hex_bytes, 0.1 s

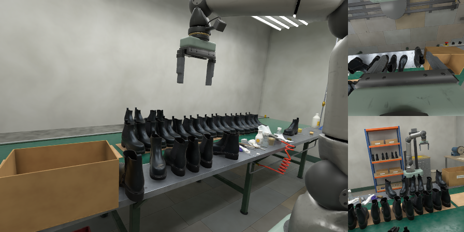R 67 -20 570, 0 100 0, -82 0 -58, 110. Base. Camera 451, 1 17 99, 100 -6 0

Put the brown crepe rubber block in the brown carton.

8008008008008008000008006707FF
